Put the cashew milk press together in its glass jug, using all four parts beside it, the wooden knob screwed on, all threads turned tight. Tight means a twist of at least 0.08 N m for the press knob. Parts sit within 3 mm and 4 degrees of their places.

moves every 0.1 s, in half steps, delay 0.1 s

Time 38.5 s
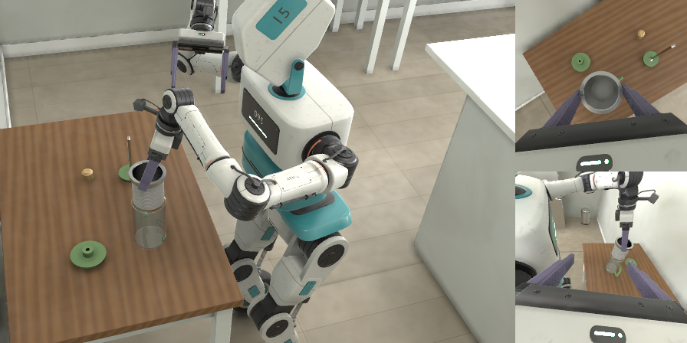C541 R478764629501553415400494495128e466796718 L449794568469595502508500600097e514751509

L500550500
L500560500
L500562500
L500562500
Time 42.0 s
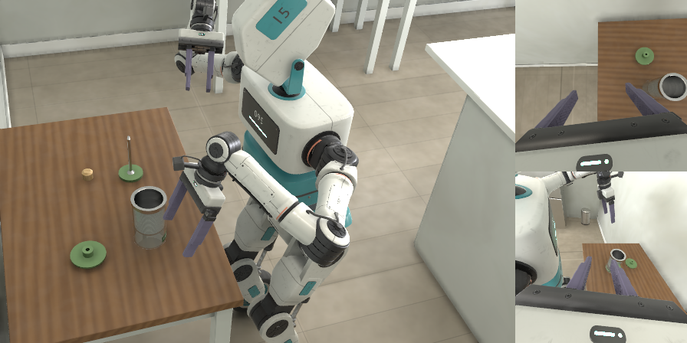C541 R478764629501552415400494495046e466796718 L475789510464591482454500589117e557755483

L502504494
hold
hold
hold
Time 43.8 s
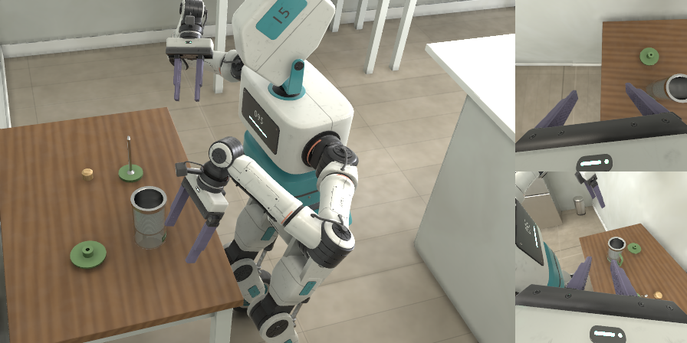C541 R470770623501565424401513510046e460789715 L476790507464591481453500588117e559756482

R467532486519522487500e484474493
R466534490519524487500e486474493
R464536492519526487500e488474495
R460538494519528489500e490472495
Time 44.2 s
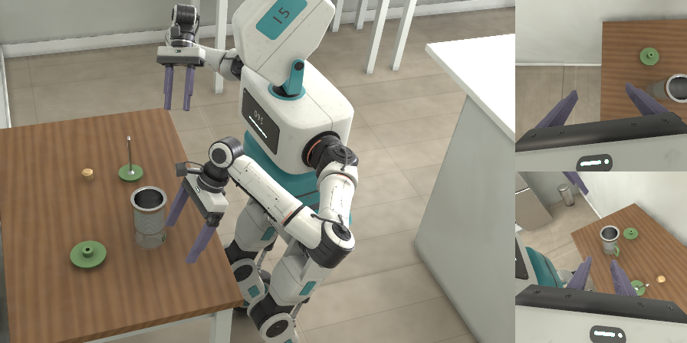C541 R463777620498575434406521528046e457783714 L476790507464591481453500588117e559756482

R460538500520530491500e490472497
R460540504520532491500e494468502
R458542508518532493500e496472498
R457540514518532495500e496476498
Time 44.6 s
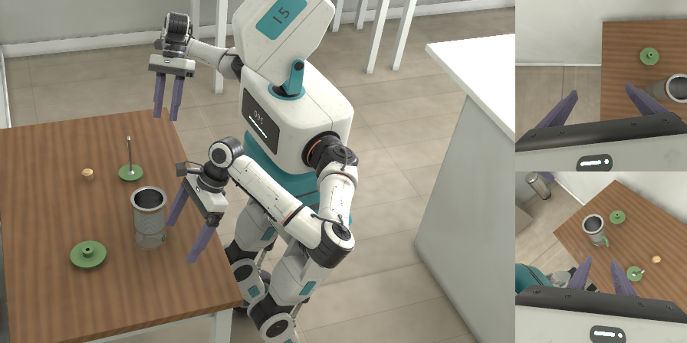C541 R454786619491585448417523551046e454777713 L476790507464591481453500588117e559756482

R457540518518532497500e498476502
R459538522516532497500e502476504
R461536524516532499500e500478502
R461532526516530499500e500476504
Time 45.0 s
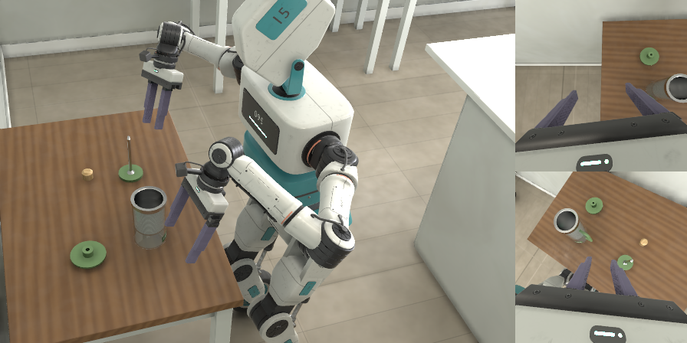C541 R445795623483591463433517572046e454772713 L476790507464591481453500588117e559756482

R463530526514528501500e500482502
R466526528512526501500e502484504
R472524529512524501500e502484504
R475520527510522503500e502486502 Le502496500
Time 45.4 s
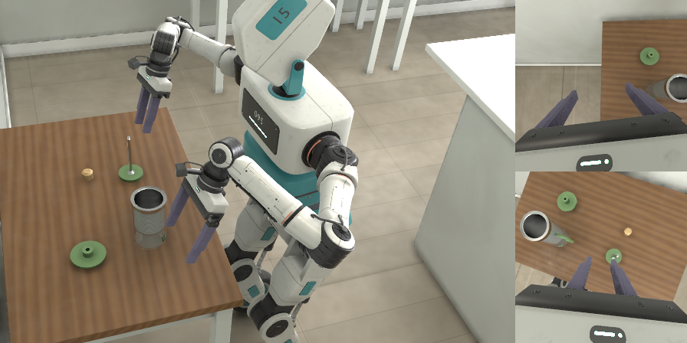C541 R437802629477595477450509586046e454767713 L476790507464591481453500588117e559756482

R479518523508518502500e504490502
R481514519506516502500e504492504
R485510517506512502500e502492502
R489508513504508502500e502496500
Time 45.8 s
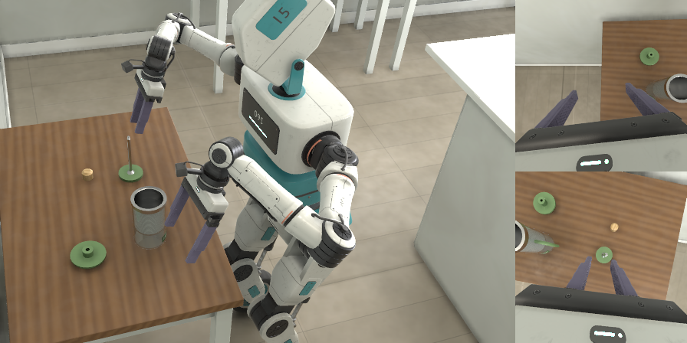C541 R432806634473595487464502593046e455765714 L476790507464591481453500588117e560756482

R494504508502506500500e500496498
R498502502
hold
hold
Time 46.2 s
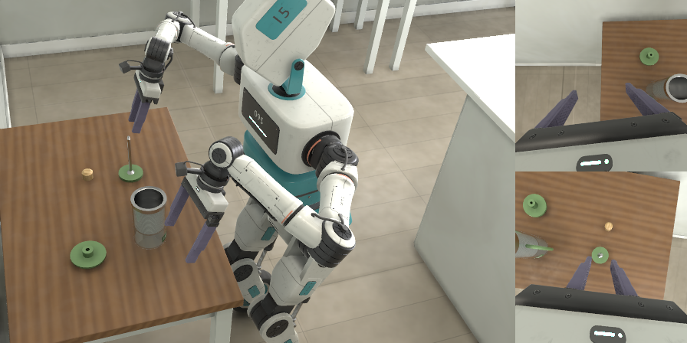C541 R430807636472596490468500595046e455764714 L476790507464591481453500588117e560756482

hold
R496518498
R490536497
R486548497502500502500
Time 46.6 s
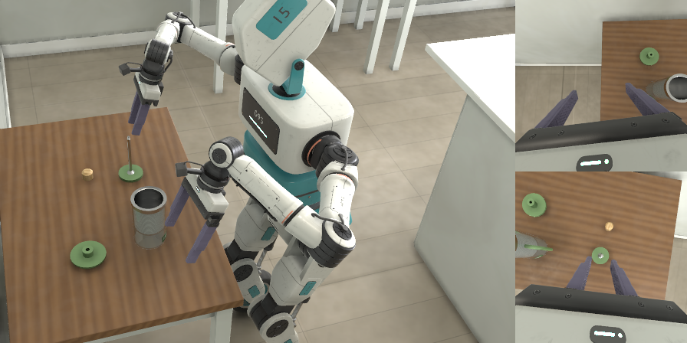C541 R430809636472596490468500595046e455765714 L476790507464591481453500588117e560756482

R484550495
R486552493
R486550495
R488540497
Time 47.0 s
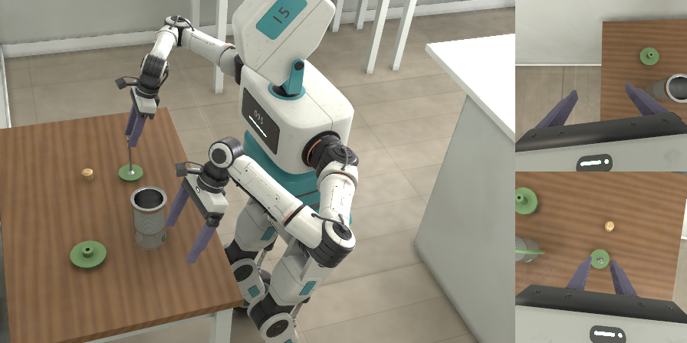C541 R427821635472595491468499595046e455768714 L476790507464591481453500588117e560756482

R490528497
R496514498
hold
R500500500
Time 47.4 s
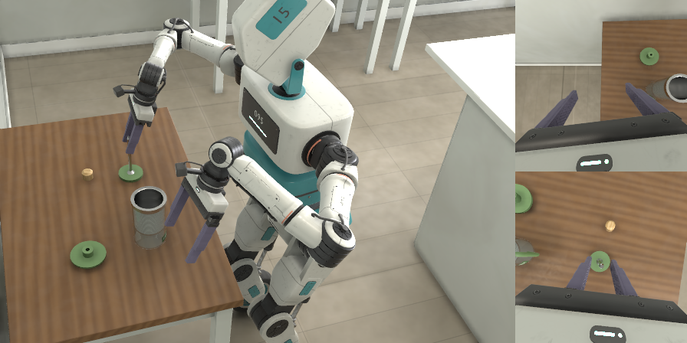C541 R425826634472595491468499595046e455770714 L476790507464591481453500588117e560756482

R500500500500500500460
R500500500500500500460
R500500500500500500460
R500500500500500500460
R500500500500500500479
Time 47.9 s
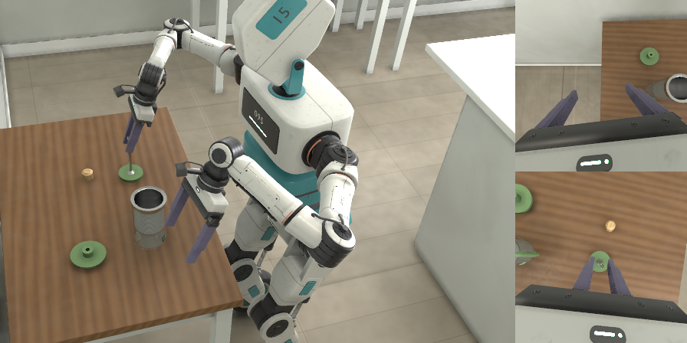C541 R425826634471595491468499595021e455770714 L476790507464591481453500588117e560756482

hold
hold
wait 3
R500480500
R500456498500498500500
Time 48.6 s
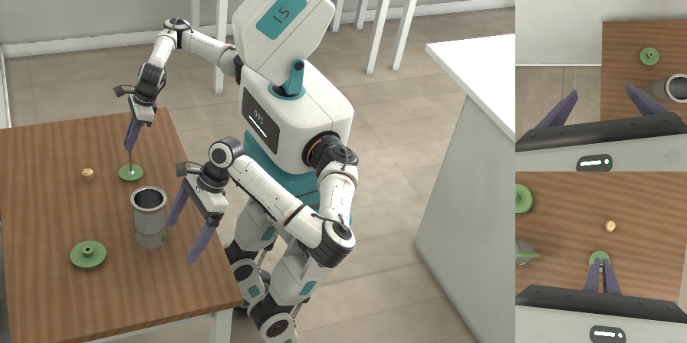C541 R425825634472595491468499595009e455770714 L476790507464591481453500588117e560756482

R505430484500492500500
R510414470500488500500
R514412455500484500500e470470458
R521418443500480500500
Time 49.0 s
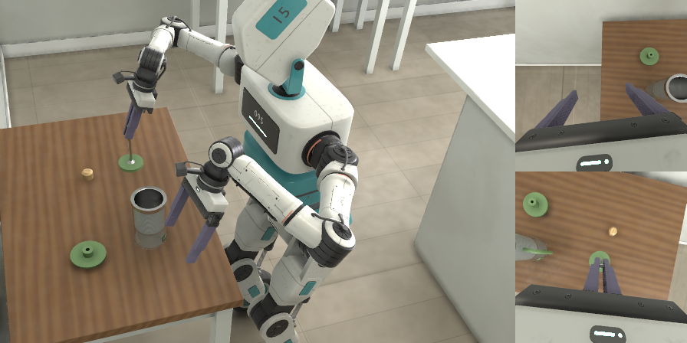C541 R427810630473596489462500592009e452767710 L476790507464591481453500588117e560756482

R524424433500478502500
R526430425498476502500
R528436421498474500500e474458429
R530440417498474500500e482446431
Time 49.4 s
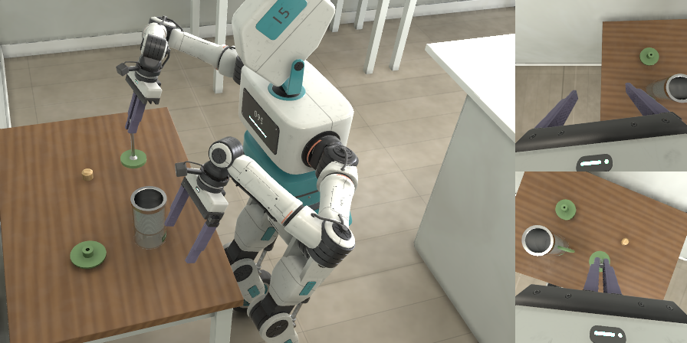C541 R432793615475595484446500584009e444759696 L476790507464591481453500588117e560756483

R532446416500474500500e486448427
R533452414500474502500e494446428
R531456409498476502500e498450426
R533460408498476500500e500462420
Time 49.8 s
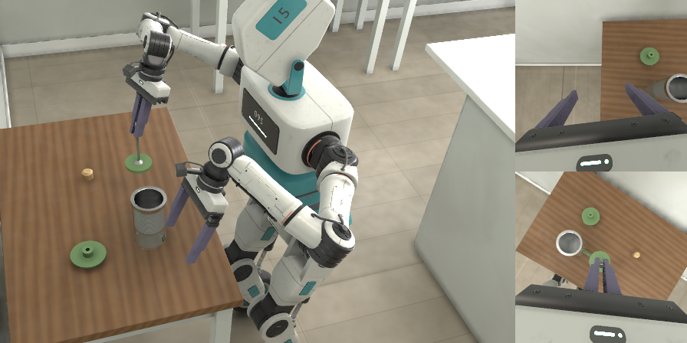C541 R439782596478596480431499572009e441748680 L476790507464591481453500588117e560756483

R535468408498478500500
R535476408498480500500
R531490413498484500500
R526506427498488502500
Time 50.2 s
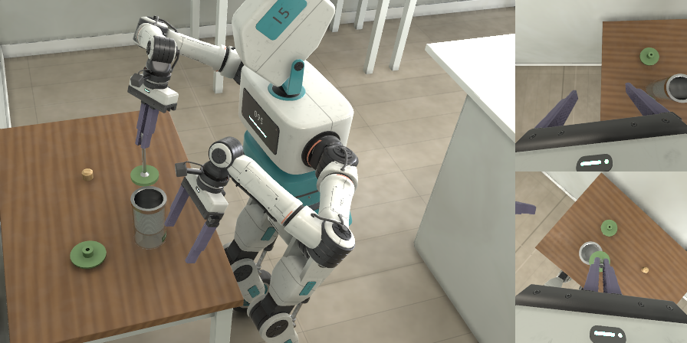C541 R446776576482596477420500560009e442741661 L476790507464591481453500588117e560756483

R516520455498492502500
R507524480498496500500
R502516496
R500506500
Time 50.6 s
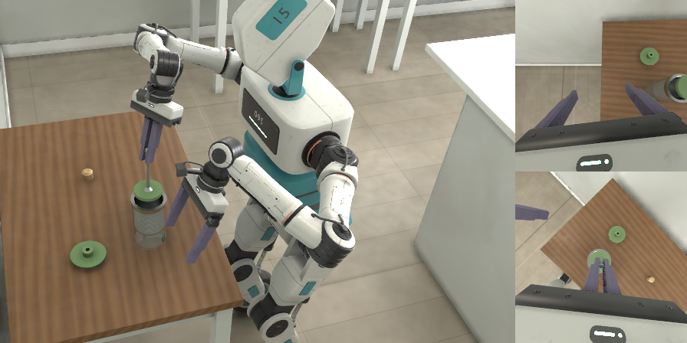C541 R449780567483595475417500556009e442741652 L476790507464591481453500588117e560756483

hold
hold
hold
R500512500
R502524500
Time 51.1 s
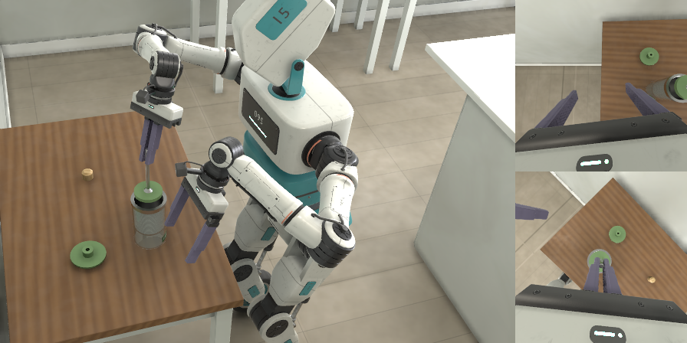C541 R449780567483595475417500556009e442742652 L476790507464591481453500588117e560756483

R502528500
R500524500
R500526500
R500532500
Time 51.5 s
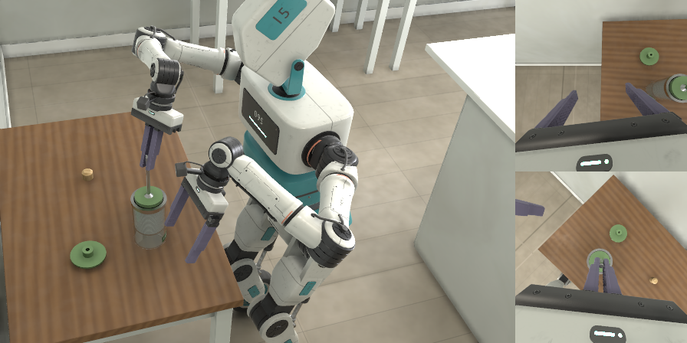C541 R449786567483595475417500556009e441745653 L476790507464591481453500588117e560756483

R500546502
R500556502
R500560500
R502560500
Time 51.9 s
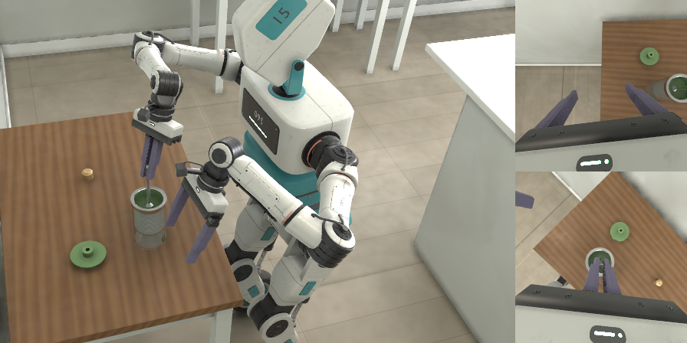C541 R449796567483595475417500556009e440750654 L476790507464591481453500588117e560756483

R502558500502500500500
R500552500
R500538500
R500522500
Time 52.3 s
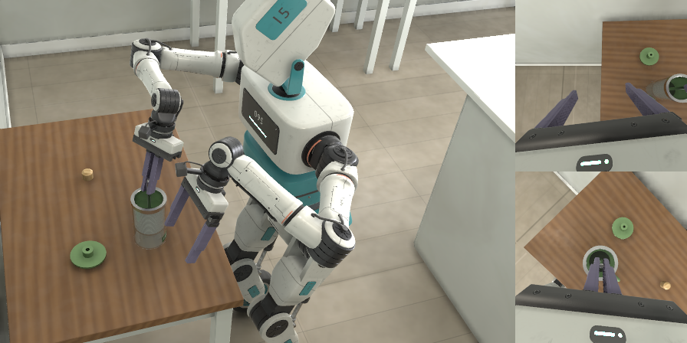C541 R449809567483595476417499556009e439756654 L476790507464591481453500588117e560756483

R500510502
hold
hold
hold
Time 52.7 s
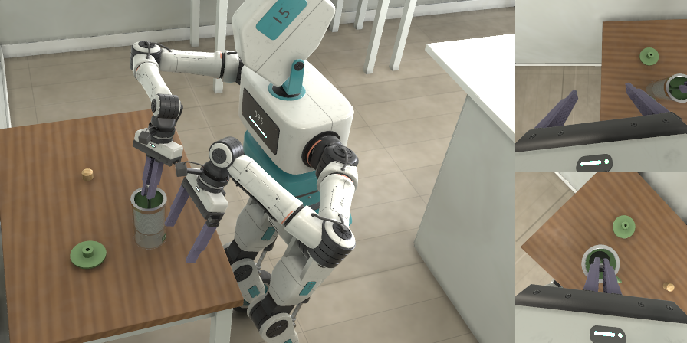C541 R449811567483595475417500556009e438758655 L476790507464591481453500588117e560756483

R500502500500500500519
hold
hold
hold
hold
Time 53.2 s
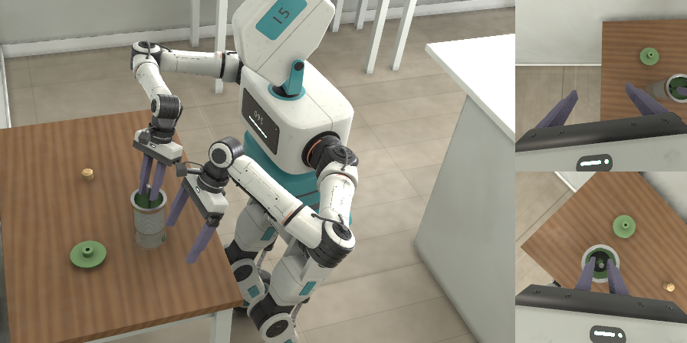C541 R449812567483595475417500556028e438758655 L476790507464591481453500588117e560756483

hold
R502488502500500500538
R504466504
R504440506
R505416510500502500500 L500500500
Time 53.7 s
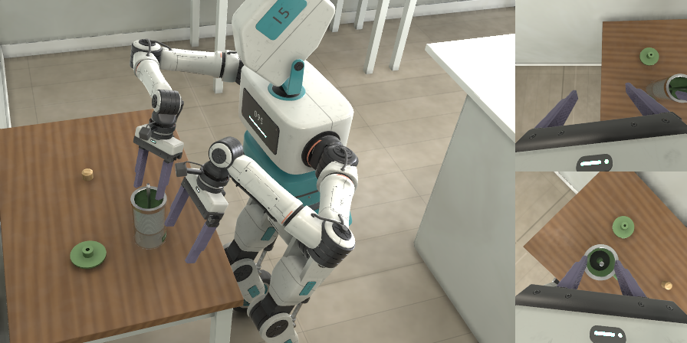C541 R450807568483595475417500556066e438756655 L476790507464591481453500588117e560756483

R507400512e512442503
R507394512498502502500
R505394512498504502500
R499400510
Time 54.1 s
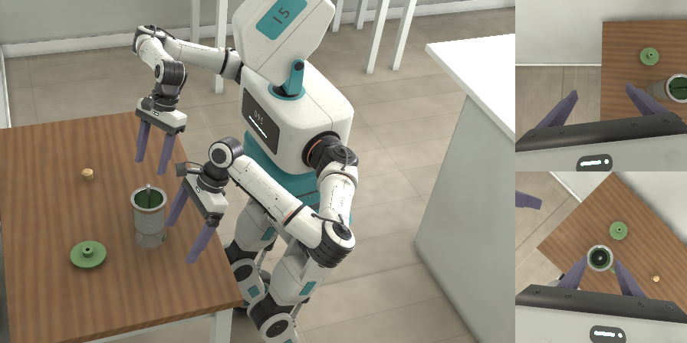C541 R451785570482595474418500557066e441745656 L476790507464591481453500588117e560756483

R492418506500502500500
R480448499500502502500
R466486490498504502500
R451528483
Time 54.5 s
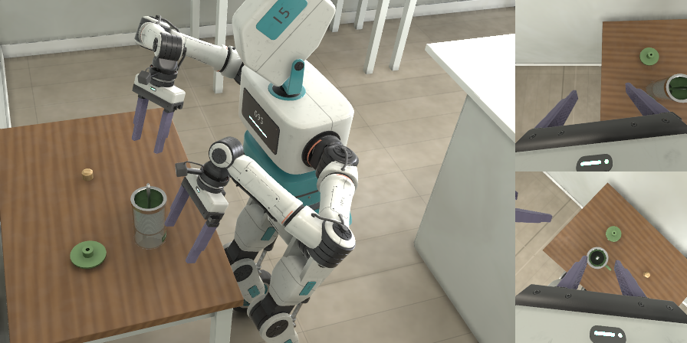C541 R449770571480595474419499559066e444737655 L476790507464591481453500588117e560756483

R443560477498504502500
R439578475498504502500
R443586473498504502500
R445590473498504502500
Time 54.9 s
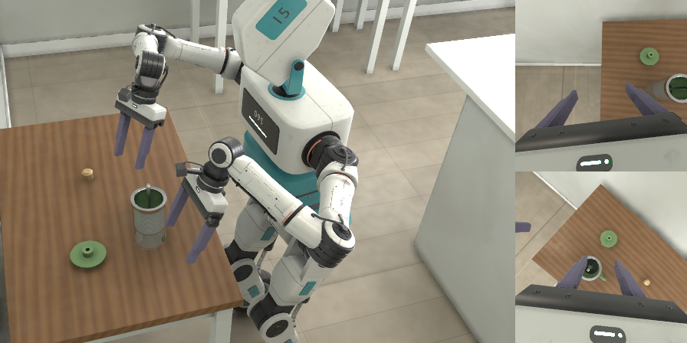C541 R436783566479594474421500561066e441743654 L476790507464591481453500588117e560756483

R449592473496504502500
R451594473496504502500
R453594474498504504500
R457594472498504504500
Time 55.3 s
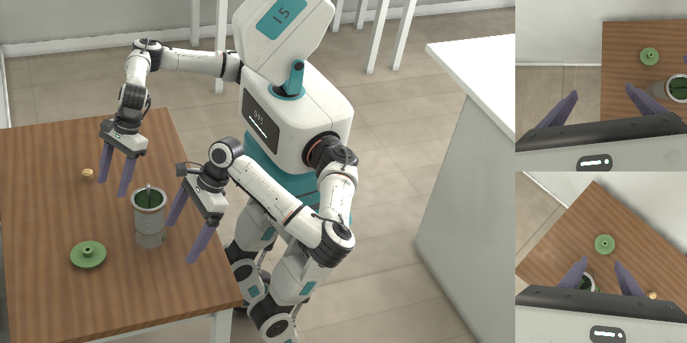C541 R425804560477594473423500564066e439754653 L476790507464591481453500588117e560756483

R461594472498504502500
R464596470498504502500
R468596470
R471596470498502502500
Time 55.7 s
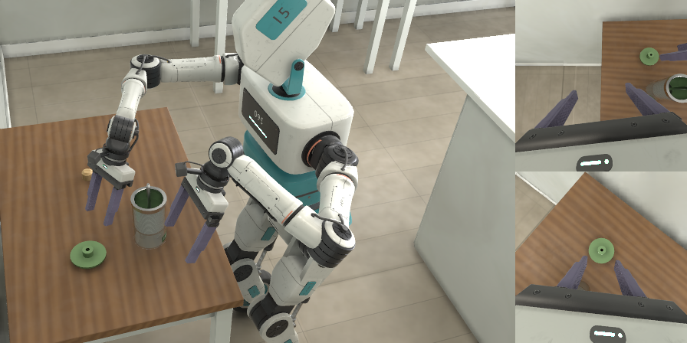C541 R417825554475593473425499566066e439765648 L476790507464591481453500588117e560756483

R475582475
R483562481
R491536487
R496514494498500500500
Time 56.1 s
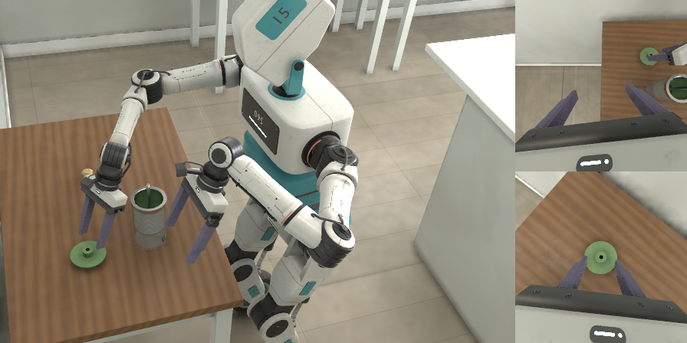C541 R412841549475593473425499566066e441774642 L476790507464591481453500588117e560756483

hold
hold
hold
hold
R494518496
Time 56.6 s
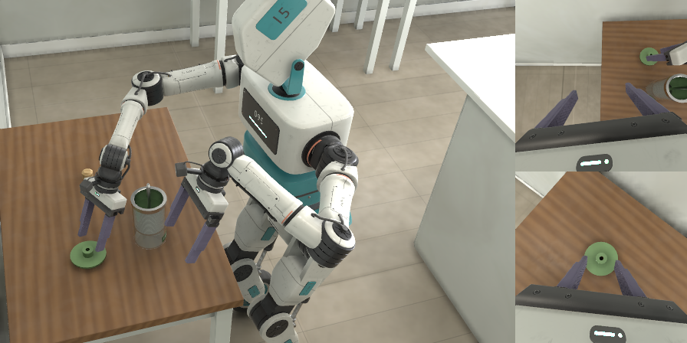C541 R412842549475593472425500566066e441775642 L476790507464591481453500588117e560756483

R491536489
R491538487
R490528491
R494516496
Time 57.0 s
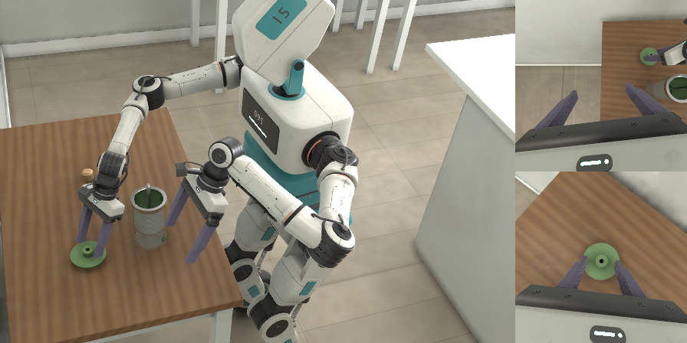C541 R410848547475593472425500566066e442778639 L476790507464591481453500588117e560756483

hold
R500500500
R500500500500500500460
R500500500500500500460
R500500500500500500460
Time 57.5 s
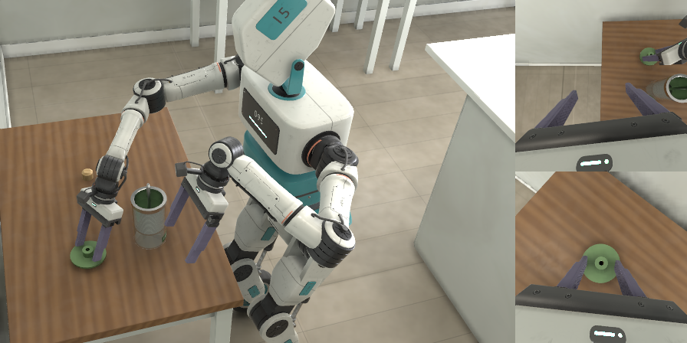C541 R409850547475593472425500566066e443779638 L476790507464591481453500588117e560756483

hold
R500500500500500500460
R500500500500500500471
hold
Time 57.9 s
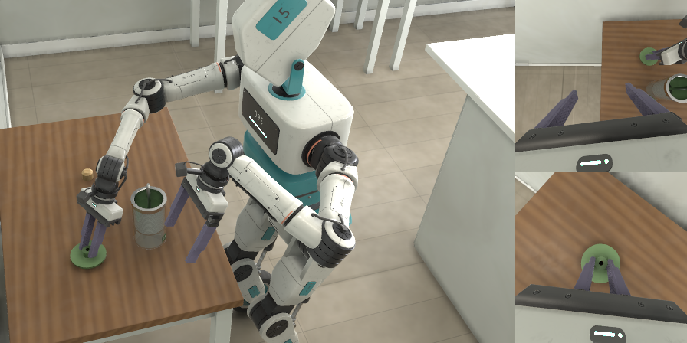C541 R409850547475593472425500566029e443779638 L476790507464591481453500588117e560756483

hold
hold
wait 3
R500478500
R502454500
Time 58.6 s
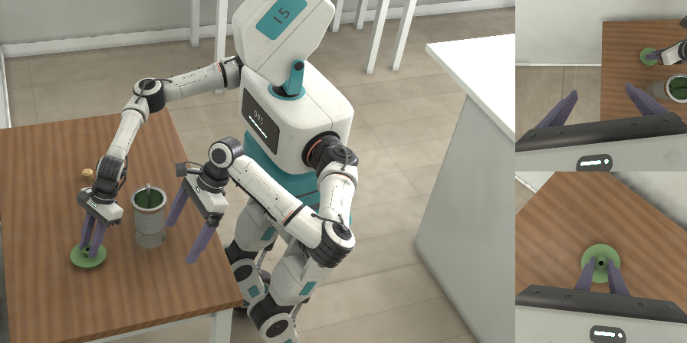C541 R409849547475593472425500566029e443779638 L476790507464591481453500588117e560756483

R506424502500498500500
R512406507500496500500
R521396511500496500500
R527398515500496500500
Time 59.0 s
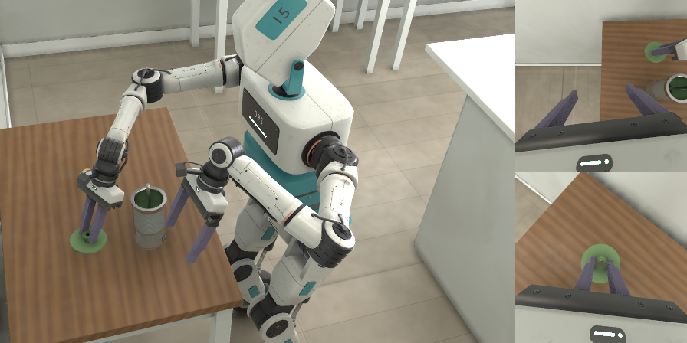C541 R411832548475592471424500565029e441771640 L476790507464591481453500588117e560756483

R537402518500494500500e495442524
R543406522502494498500e497448522
R551410527502494498500e499452524
R557414529500494500500e499458526
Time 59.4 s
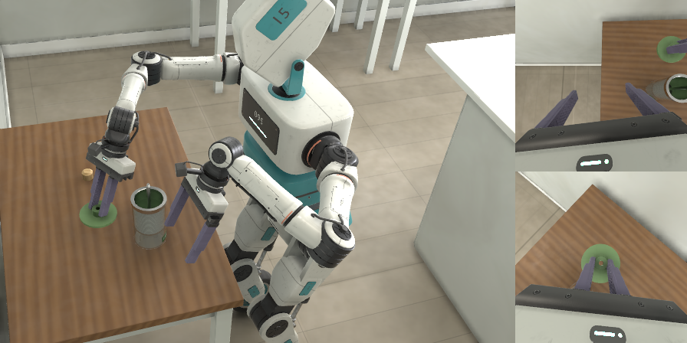C541 R420810552476593470422500562029e440760646 L476790507464591481453500588117e560756483

R564422533500494500500e501460528
R568426536500494498500e503460526
R576436540502494498500e503466524
R580448542502494498500
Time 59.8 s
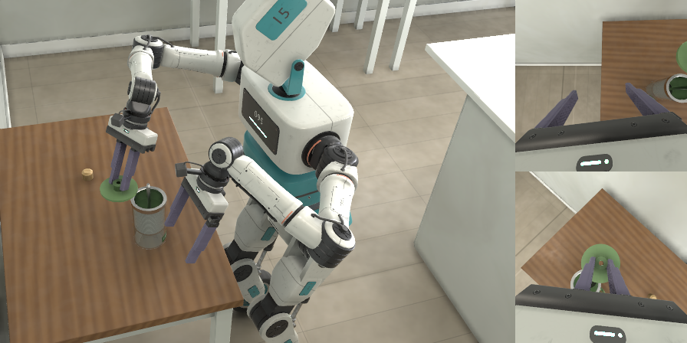C541 R434794559477592469419500558029e440751652 L476790507464591481453500588117e560756483

R572472540
R560496531500498498500
R537516520
R518526509
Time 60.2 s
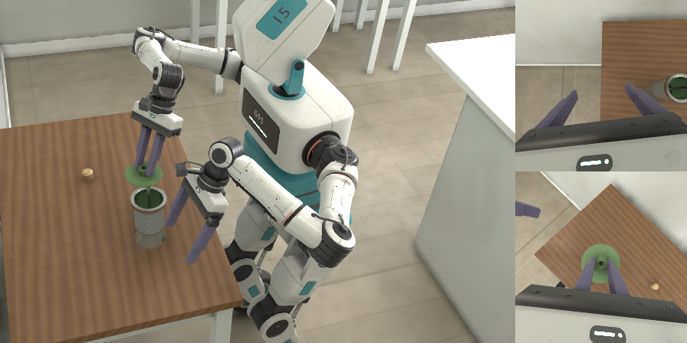C541 R448789567478592468417500556029e440747657 L476790507464591481453500588117e560756482

R506520502502498500500
hold
R500500498500500500500
hold
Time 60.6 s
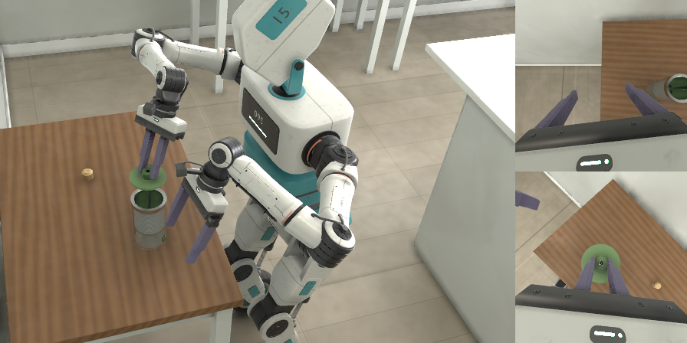C541 R450792568479593469417499556029e440748657 L476790507464591481453500588117e560756482

hold
R500510500
R502522500
R500524500
R500522500
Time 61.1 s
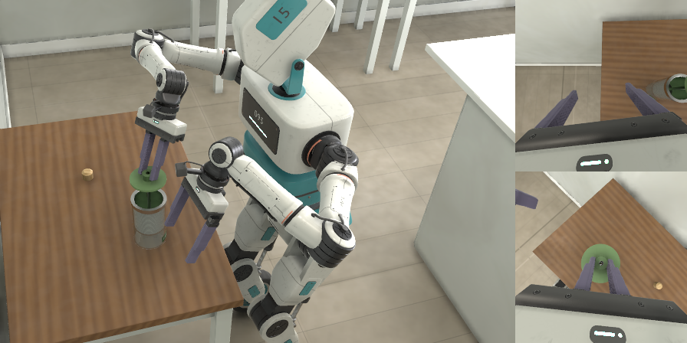C541 R450794568479593469417500556029e439749657 L476790507464591481453500588117e560756482

R500524500
R500528500
R500540500
R500550500
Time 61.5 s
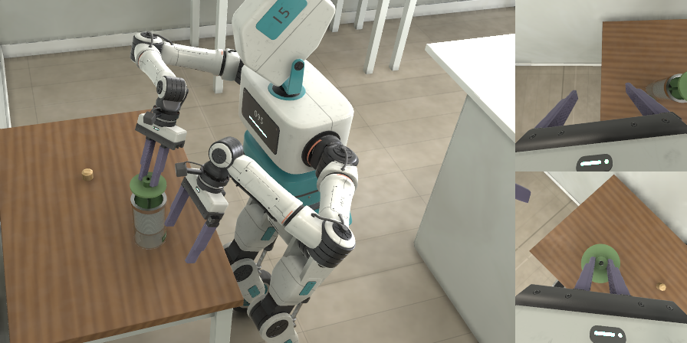C541 R450800568479593469417500556029e439752658 L476790507464591481453500588117e560756482

R500544500
R500532500
R500522500
R502518500
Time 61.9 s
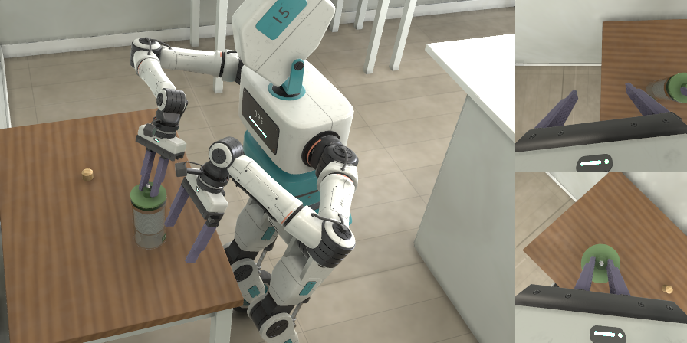C541 R450809568479593469417500556029e438757658 L476790507464591481453500588117e560756482

hold
hold
R500502500500500500519
hold
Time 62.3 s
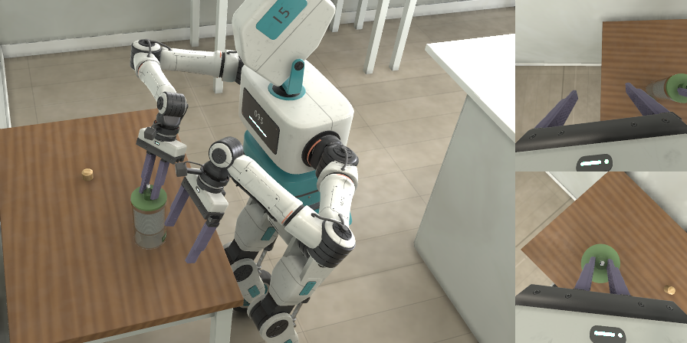C541 R450811568479593469417500556029e438758658 L476790507464591481453500588117e560756482

hold
hold
R500496500500500500522
R502480504
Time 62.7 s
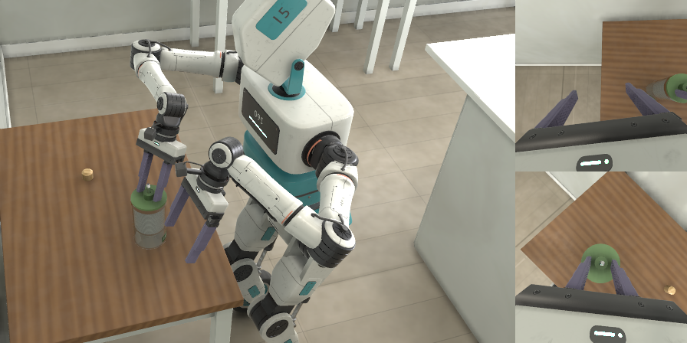C541 R450812568479593469417500556058e438758658 L476790507464591481453500588117e560756482

R502460508500498500500
R493452522502492500500
R478456537506484500500
R457474554508476500500
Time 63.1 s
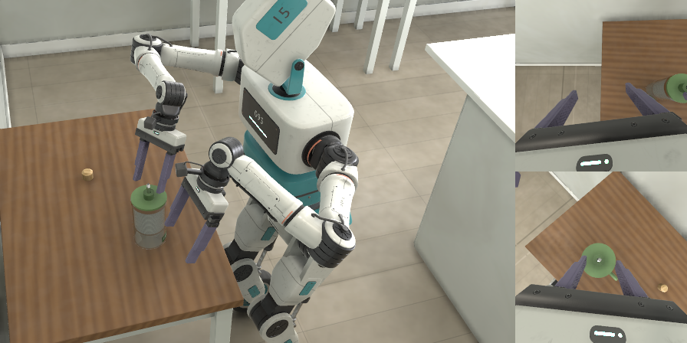C541 R449803571480593469415499552070e438755661 L476790507464591481453500588117e560756482

R443492565510470501500
R440506567510468501500
R443514561512466501500
R447520555512466501500
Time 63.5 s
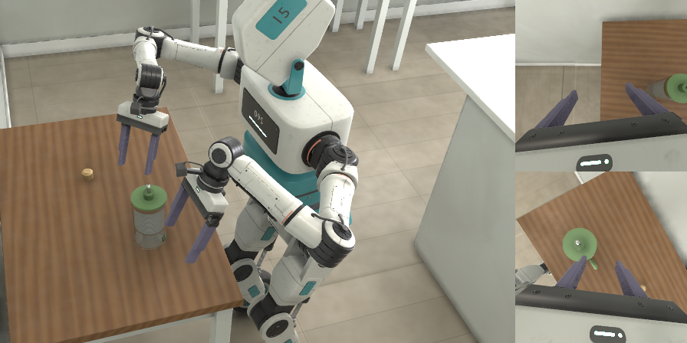C541 R437802585486595472405496532070e438757674 L476790507464591481453500588117e560756482

R449522551512466501500
R451524550512466501500
R453524548512466501500e505506522
R456526546512464503500e505504520
